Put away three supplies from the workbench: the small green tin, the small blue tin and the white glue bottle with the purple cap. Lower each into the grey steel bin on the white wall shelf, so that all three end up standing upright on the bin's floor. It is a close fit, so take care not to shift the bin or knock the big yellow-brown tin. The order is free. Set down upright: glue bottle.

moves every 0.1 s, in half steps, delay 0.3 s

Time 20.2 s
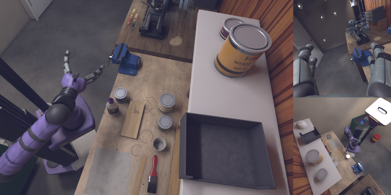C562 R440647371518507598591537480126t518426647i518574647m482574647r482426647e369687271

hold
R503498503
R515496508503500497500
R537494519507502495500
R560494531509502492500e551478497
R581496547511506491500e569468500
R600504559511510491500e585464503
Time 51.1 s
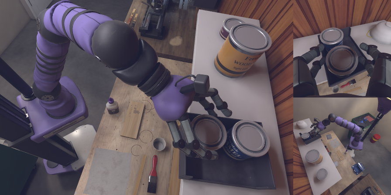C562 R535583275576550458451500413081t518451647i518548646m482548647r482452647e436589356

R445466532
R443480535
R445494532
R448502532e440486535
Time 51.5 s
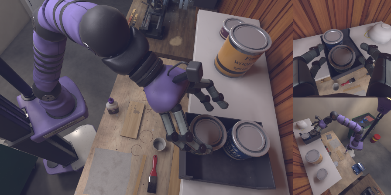C562 R530577278576550458451500413086t518449647i518551646m482551647r482449647e432586358

R450506533500502500500e456494550
R454512540500504500500e467502562
R454514540498506499500
R457516537498506499500
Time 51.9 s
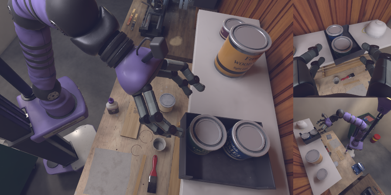C562 R517575285576550458451500413090t518447647i518553646m482553647r482447647e417582364

R467520535498506499500
R474530536498508499500
R473542540497510497500
R466552550495514496500
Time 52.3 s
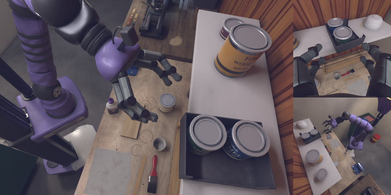C562 R507578294575548455448500414090t518447647i518553646m482553647r482447647e411584379

R460562561497516495500
R459568568497516495500
R458570567495518496500
R458570567495518496500
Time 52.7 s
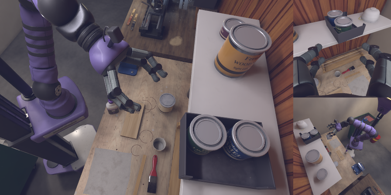C562 R500587302572545448442500419090t518447647i518553646m482553647r482447647e408590397

R459570568495518496500
R458570567495518496500
R458570567495518496500
R459570568495518496500
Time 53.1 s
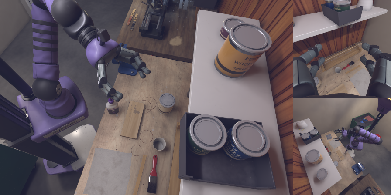C562 R491602317567540438432500427090t518447647i518553646m482553647r482447647e404607420

R459570568494518498500
R459572565494518498500
R459570565495518496500e481646534
R459570568495516496500e453632520
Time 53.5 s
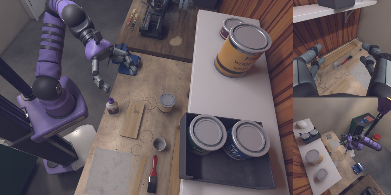C562 R481618332560534427423500437090t518447647i518553646m482553647r482447647e402634438

R458570567494516498500e428608506
R459566562494518498500e426590496
R464560556496516499500e431572490
R472550547496512499500e442554487
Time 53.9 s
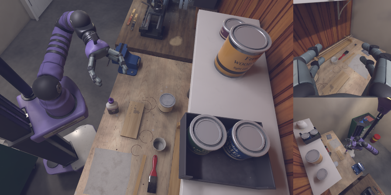C562 R472633346551529419415501447091t518447647i518553646m482553647r482447647e395666446

R477540536498510499500e454534489
R482544530498508499500e455524487
R482560532498508499500e441520483
R481580531498508499500e432518478
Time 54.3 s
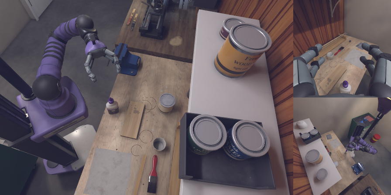C562 R463647359541524412410500457091t518447647i518553646m482553647r482447647e380684444

R485594524497506500500e436520476
R491600513499504502500e454536476
R496598507e466532478
R497584503e470518482
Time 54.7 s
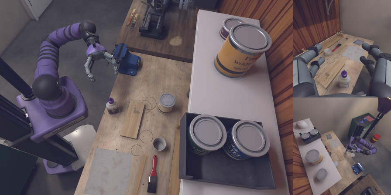C562 R459660366536521409407500463091t518447647i518553646m482553647r482447647e367690440

R499562502503500500500e479514487
R500538500e491512492
R500516500e497504497
Re497500500
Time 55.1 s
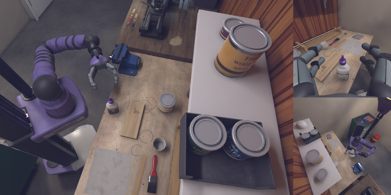C562 R457681368534520408406499465091t518447647i518553646m482553647r482447647e358697435

hold
hold
R501518498
R501540498498502499500e497520492
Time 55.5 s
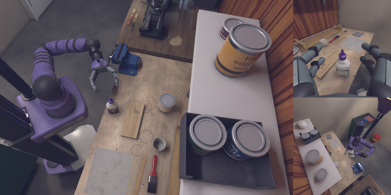C562 R457686368534521408406500465091t518447647i518553646m482553647r482447647e357699434

R501560496e489510491
R502572491497502500500e489510491
R506570481e498524490
R511564472
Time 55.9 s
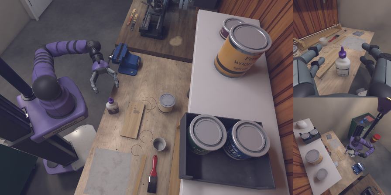C562 R457690368534520408406500466091t518447647i518553646m482553647r482447647e357701433

R512548465
R512530462t500506500i500497500m500498500r500503500
R511518467t500512500i500491500m500492500r500508500
R510510474t500514500i500487500m500488500r500512500e515492510
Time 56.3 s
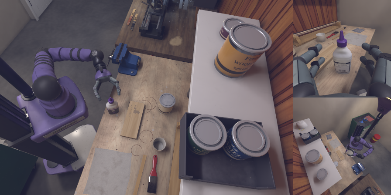C562 R459705364533519407406500466091t518447647i518553646m482553647r482447647e356706431

R505504486t500508500i500487500m500488500r500512500e511486509
R501500496i500488500m500488500r500512500e502492504
Rt500502500i500488500m500488500r500512500e500498500
Rt500506500i500488500m500492500r500499500
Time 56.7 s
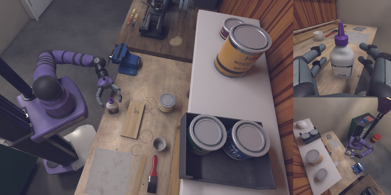C562 R461710356533519407406500466072t518458647i518545646m482546647r482454647e360707432

Rt500511500i500488500m500501500
Rt500512500i500488500
Rt500512500i500495500
Rt500511500i500495500
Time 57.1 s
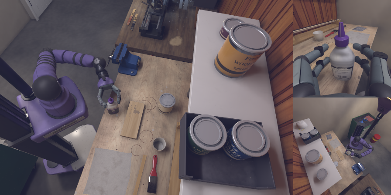C562 R461711356533519408406500466052t518463647i518531646m482538647r482461647e360706432

Rt500503499i500493498m500492499r500508499
Rt500509496i500481493m500480496r500520497
Rt500517492i500471487m500469492r500529493
Rt500513495i500479492m500479495r500522496
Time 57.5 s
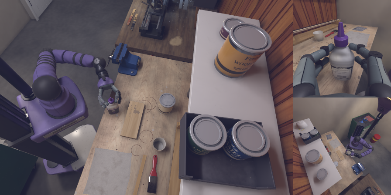C562 R461710356533519408406500466030t518476647i518523647m482539647r482459647e360706432

Rt500512496i500481493m500481496
Ri500482493
R500498500
R500478500t500513495i500480492m500480495r500523495
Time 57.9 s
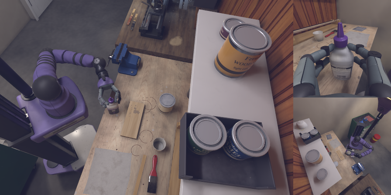C562 R461710356533519408406500466026t519477646i518519646m482535646r482462646e360706432

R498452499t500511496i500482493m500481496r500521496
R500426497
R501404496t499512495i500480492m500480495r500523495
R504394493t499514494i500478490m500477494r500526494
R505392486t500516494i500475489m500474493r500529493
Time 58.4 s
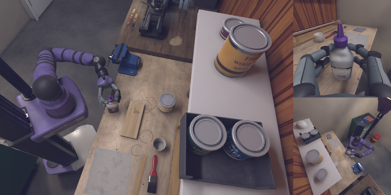C562 R461705356533519408406500466026t519477646i518519646m482535646r482462646e360704434

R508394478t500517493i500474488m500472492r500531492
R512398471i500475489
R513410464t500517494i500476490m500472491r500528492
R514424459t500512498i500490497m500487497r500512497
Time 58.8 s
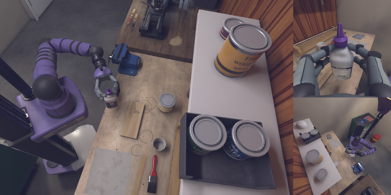C562 R462683354533520408406500466025t519477645i518519645m482535646r482462646e366691440

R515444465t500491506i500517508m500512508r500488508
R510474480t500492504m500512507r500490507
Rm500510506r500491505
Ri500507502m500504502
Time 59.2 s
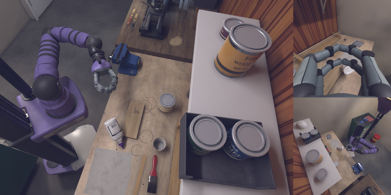C562 R465663347533520408406500466000t519490642i518501640m482506638r482493639e376675444

R500500500500500500500
hold
hold
hold
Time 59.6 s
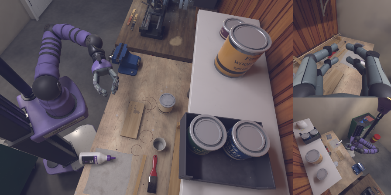C562 R466660344533519408406500466018t519482646i518517646m482518647r482482646e379673445

hold
hold
hold
hold
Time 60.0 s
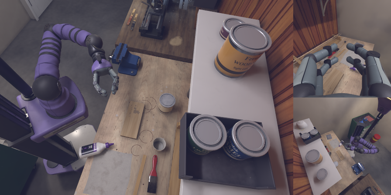C562 R466660344533520408406500466020t519482646i518518647m482518647r482482646e379672445

hold
hold
hold
hold
